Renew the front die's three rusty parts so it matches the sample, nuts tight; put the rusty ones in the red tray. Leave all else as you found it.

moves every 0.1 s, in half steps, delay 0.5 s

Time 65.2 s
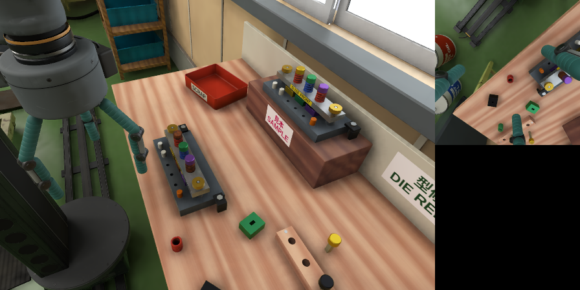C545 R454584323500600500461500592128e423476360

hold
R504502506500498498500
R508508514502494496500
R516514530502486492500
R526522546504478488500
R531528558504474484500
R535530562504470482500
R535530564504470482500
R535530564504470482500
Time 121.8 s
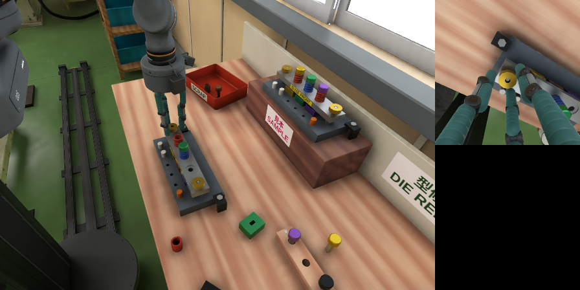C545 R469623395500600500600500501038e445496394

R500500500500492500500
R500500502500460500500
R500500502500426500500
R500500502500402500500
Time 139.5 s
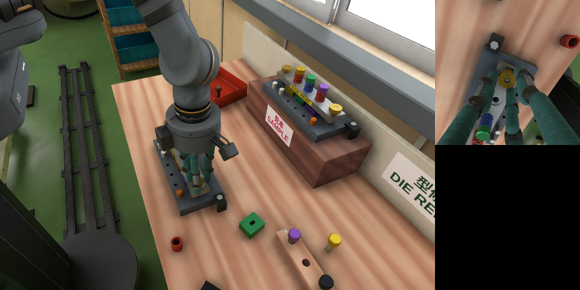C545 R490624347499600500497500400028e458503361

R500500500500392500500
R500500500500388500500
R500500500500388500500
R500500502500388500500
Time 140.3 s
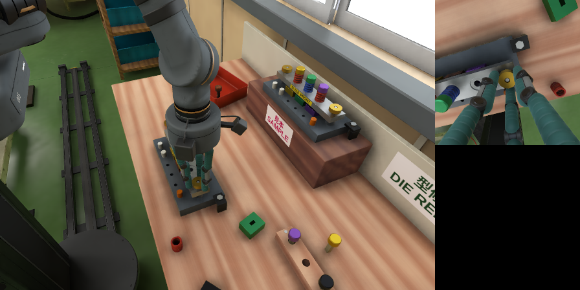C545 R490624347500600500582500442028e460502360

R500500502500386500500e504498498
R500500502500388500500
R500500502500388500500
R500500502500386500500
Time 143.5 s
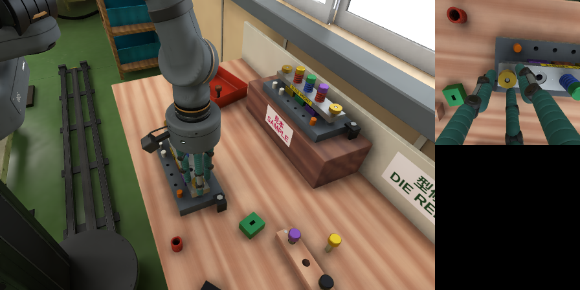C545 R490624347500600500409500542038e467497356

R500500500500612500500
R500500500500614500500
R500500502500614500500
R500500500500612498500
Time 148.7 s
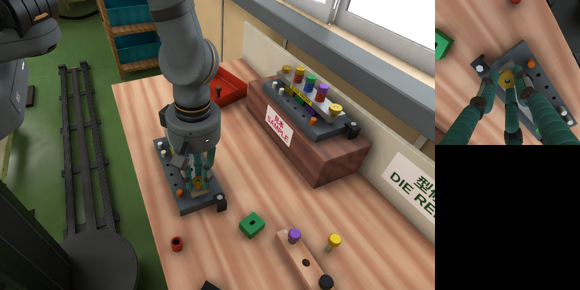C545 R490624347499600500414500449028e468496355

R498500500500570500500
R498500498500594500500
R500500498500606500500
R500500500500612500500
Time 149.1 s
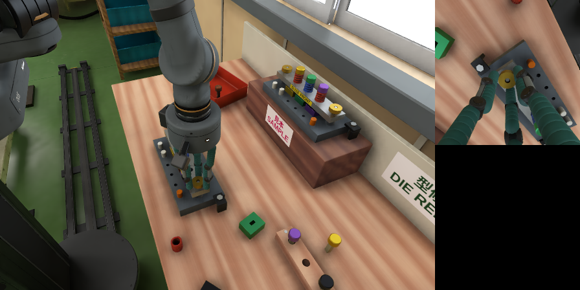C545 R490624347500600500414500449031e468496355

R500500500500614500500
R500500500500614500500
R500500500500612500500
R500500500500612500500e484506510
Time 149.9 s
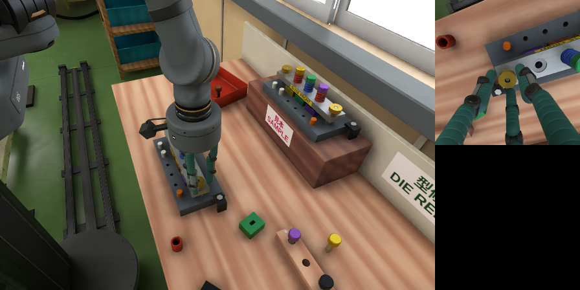C545 R490624347499600500435499576038e466497357

R500500500500612500500
R500500500500612500500
R500500500500614500500
R500500500500612500500
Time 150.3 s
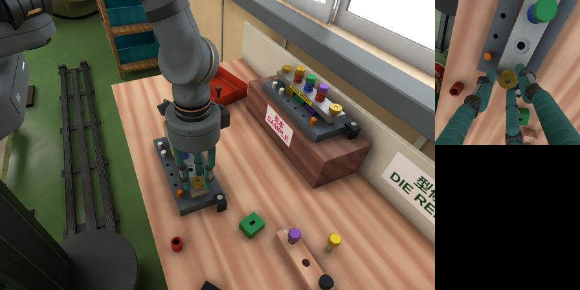C545 R490624348499600500513500599038e463499358

R500500500498612500500
R500500500498612500500
R500500502500612500500
R500500500500612498500
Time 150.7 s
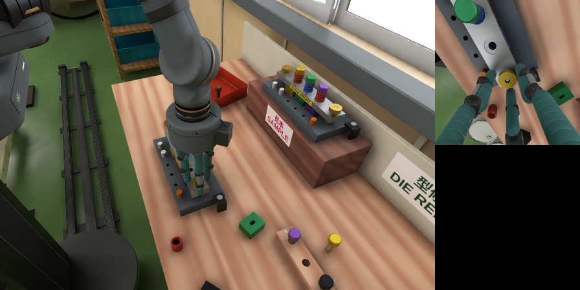C545 R490624347499600500582500557038e462500359

R500500500500612498500e488506506
R500500500500614500500
R500498500500610500500
R500500500500602500500
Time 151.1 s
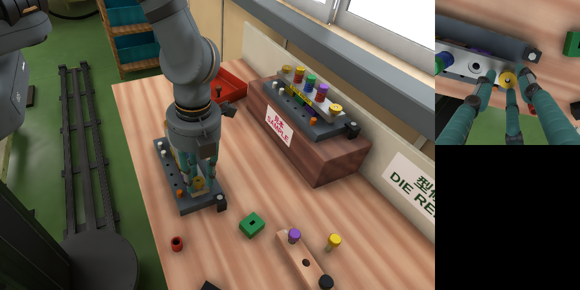C545 R490624347499600500597501477038e461501360

R500500500500586500484
R500500500500554500500
R500500500500524500500
hold
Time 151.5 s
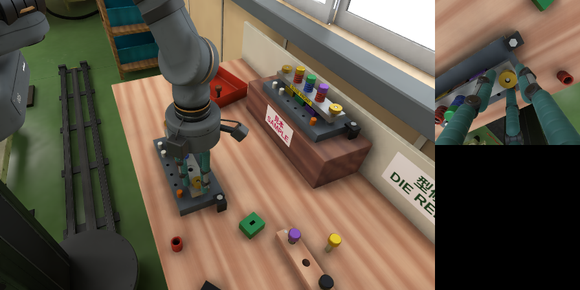C545 R490624347500600500549500413038e459502361

R498500500500492500500
R498500500500460500500
R498500500500426502500
R500500500500402502500
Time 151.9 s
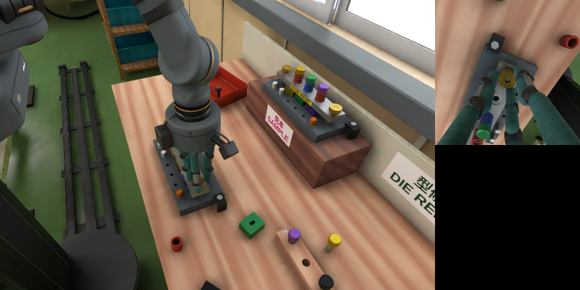C545 R490624347500600500498500400029e458502361

R500500500500392500500
R500500500500388500500e502500500
R500500500498386500500
R500500500498388500500
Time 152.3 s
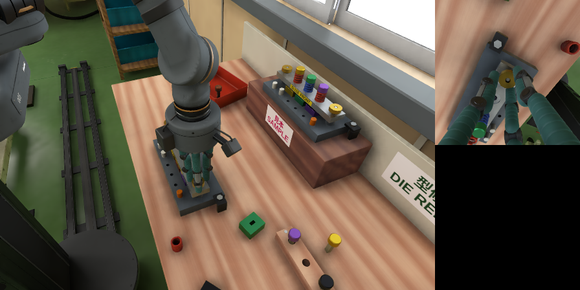C545 R490624348500600500516500401028e458502361

R500500500500386500500
R500500500500386500500
R500500500500388500500
R500500500500388500500
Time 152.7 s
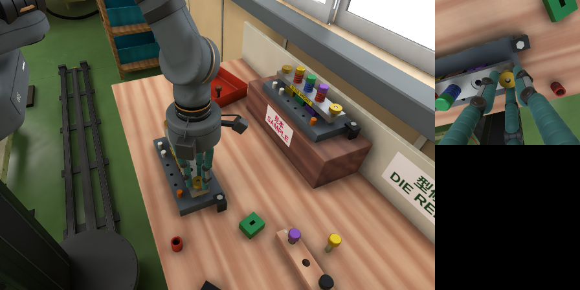C545 R490624348499600500582501442028e459501361

R502500500500388500500
R502500500500386502500
R502500500500388500500
R502500500500386500500
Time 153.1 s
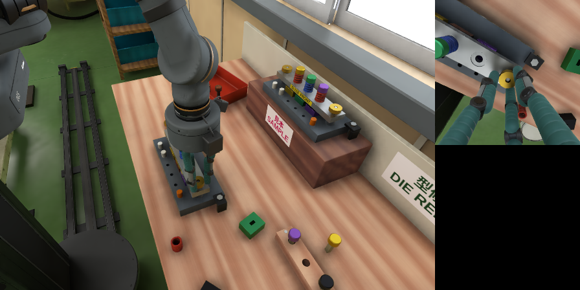C545 R490623347500600500597500523028e461500360

R502500500498386500500
R502500502500386500500
R502500502500386500500
R500500502500388500500e504500498
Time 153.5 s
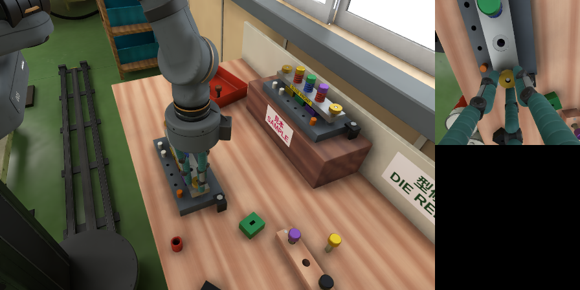C545 R490623347500600500548500587028e462499359

R500500502500388500500
R500500502498386500500
R500500502500386500500
R500500502500386502500
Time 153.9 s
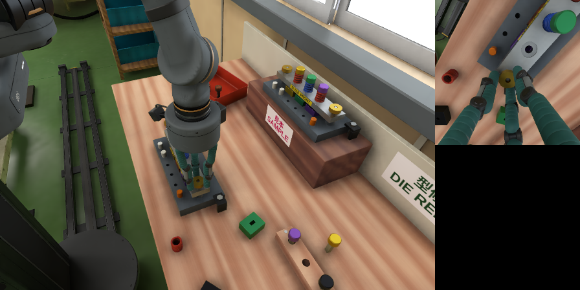C545 R490623347500600500467500595028e464498357

R500500502498388502500
R500500502500396500500
R500500502500412500500
R498500502500444500500
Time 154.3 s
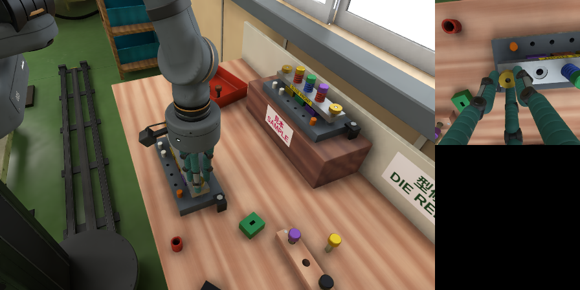C545 R490623347500600500408500540028e466497357

hold
hold
hold
R498500500500502500510
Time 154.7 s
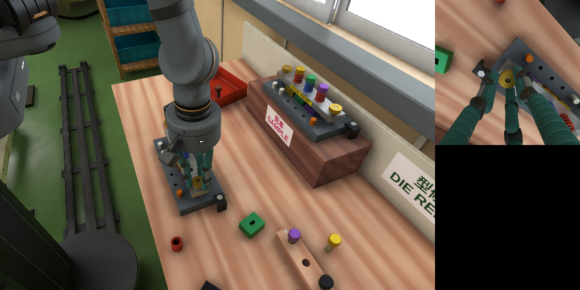C545 R490623347500600500407500463028e468496355

R498500500500510500500
R500500500500538500500
R502500500500570500500
R500500500500594500500
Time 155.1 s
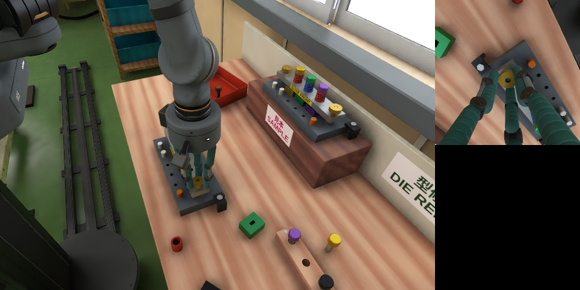C545 R490623347500600500414500448028e468495355

R500500500500606500500
R500500500500612500500e488506508
R500500500500614500500
R500500500500614500500
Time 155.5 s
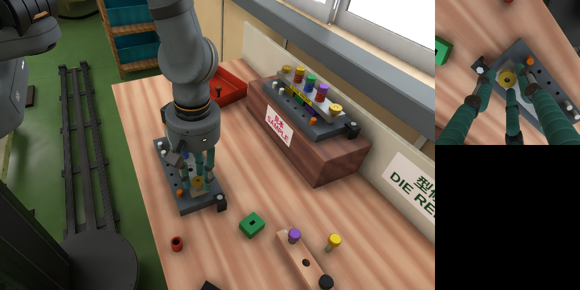C545 R490623348500600500406500466038e468495355

R500500500500612500500
R500500500500612500500
R500500498500612498500
R500500500500614498500
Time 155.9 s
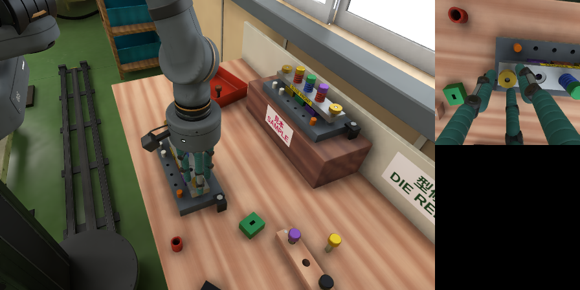C545 R490623348499600500409500542038e466496356

R500500500500612500500
R500500500500612500500e486508510
R500500500500612500500
R498500500500614500500
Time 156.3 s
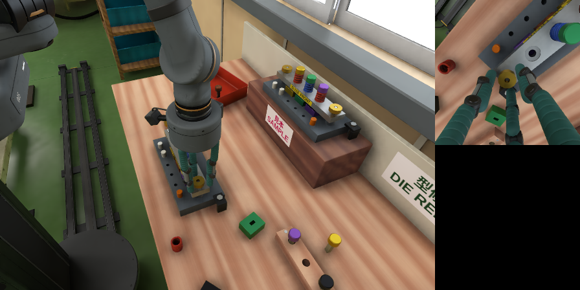C545 R490623347499600500471500596038e465498358

R500500500500612500500
R502500500500612500500
R500500500500612500500
R500500500500614498500
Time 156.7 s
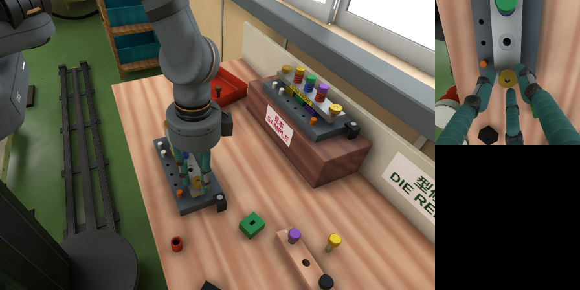C545 R490623347500600500551500586038e463499359

R500500500498612498500
R500500500500612500500
R500500500500614500500
R500500500500614500500
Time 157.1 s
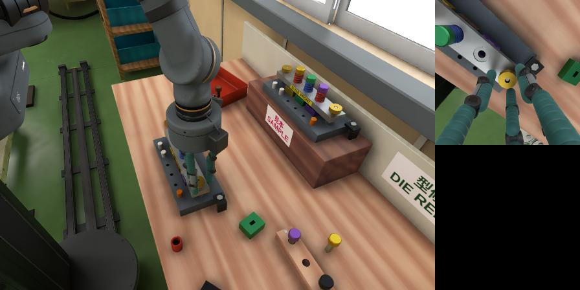C545 R490623347499600500598501519038e461500360

R500500500500610500500
R500500500500602500500
R500500500500586500484
R500500500500554500500
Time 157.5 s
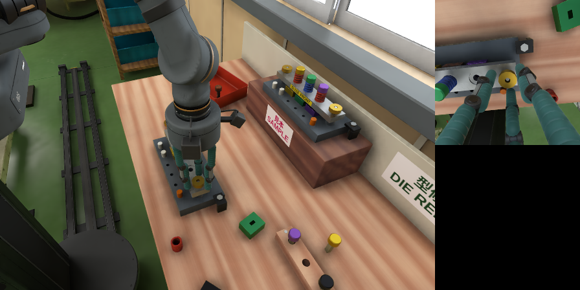C545 R490623347500600500580500440038e460501360

R500500500500524500500
hold
R500500500500492500500
R500500500500460500500e496502502
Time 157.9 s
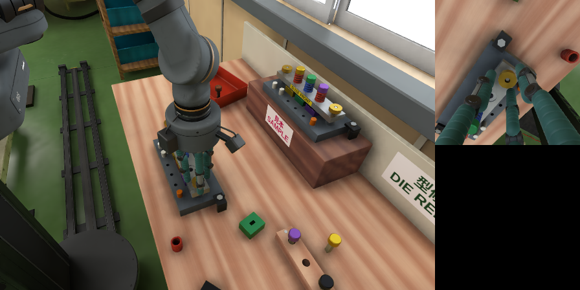C545 R490623347500600500515500401038e459502361

R500500500500426500500
R500500500500404500500
R502498500500392500500
R502498500500386500500
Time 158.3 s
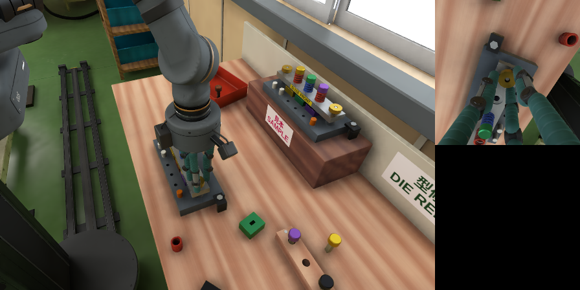C545 R490623347500600500498500400028e458502361

R500498500500386500500
R500498500500388500500
R500498502500388500500
R500498502500386500500
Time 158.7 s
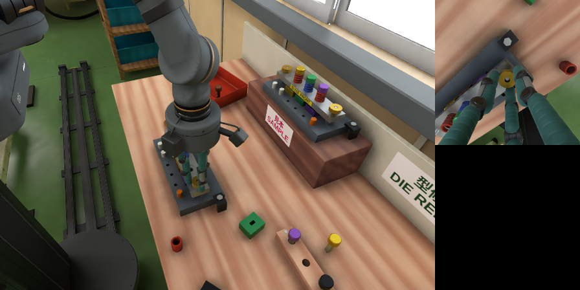C545 R490623347499600500551500414028e458502361

R500498502500386500500
R500498502500388500500
R500498502500386500500
R500498502500386500500
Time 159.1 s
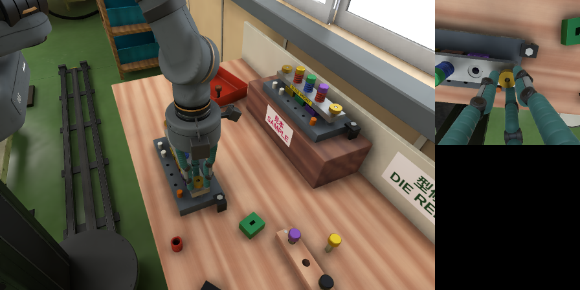C545 R490623347500600500600500491028e460500360

R500496502500388500500e502498500
R500496502500388500500
R498496502500388500500
R498496502500386500500
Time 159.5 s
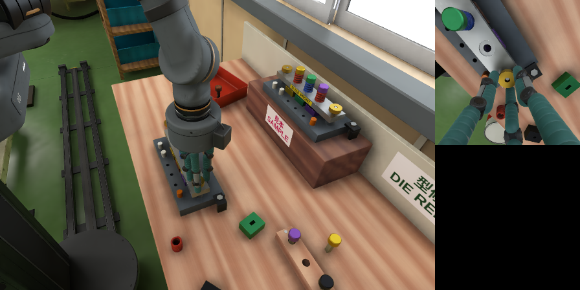C545 R490623347500600500580500560028e462499359

R498496500500386500500
R498496500500386500500
R498496500500388500500
R498496500498386500500
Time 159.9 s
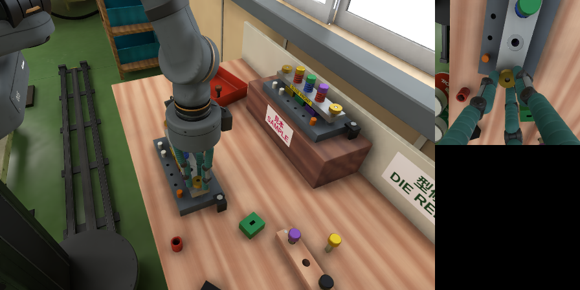C545 R490623347500600500499500600028e463498358

R500496500498386500500
R500496500500388502500
R500498500500390502500
R500500500500396500500
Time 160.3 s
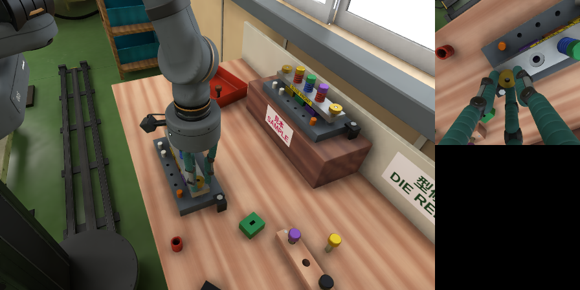C545 R490623347500600500432500573028e464497357

R500500500500412500500
R500500500500446500500
hold
hold
